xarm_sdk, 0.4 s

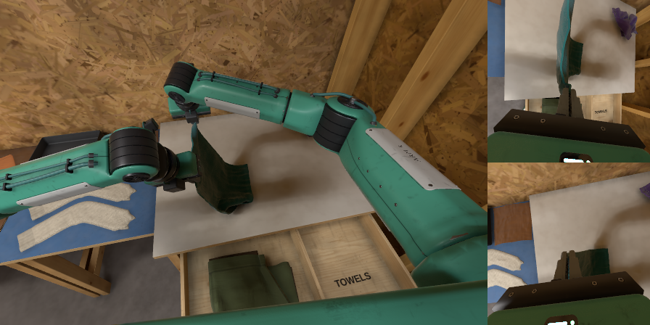R 724 96 416, 47 4 -88, 11 -99 1, 4. L 478 85 423, 39 -30 -87, -5 -95 30, 3. Base. Head -6 49. Camera 134 -6 866, 65 -7 -76, -10 -99 0
right.set_servo_cartesian([723.8, 96.3, 416.3, 179.0, -28.0, 6.8])
right.set_gripper_position(27)
left.set_servo_cartesian([477.8, 84.9, 422.8, 160.8, -22.9, 4.8])
left.set_gripper_position(20)
base.move(0.0, 0.0, 0.0)
head.move(-5.8, 48.8)

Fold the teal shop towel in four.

right.set_servo_cartesian([723.0, 102.7, 477.1, 179.0, -28.0, 6.9])
right.set_gripper_position(0)
left.set_servo_cartesian([476.3, 80.4, 480.2, 163.0, -23.4, 5.3])
left.set_gripper_position(3)
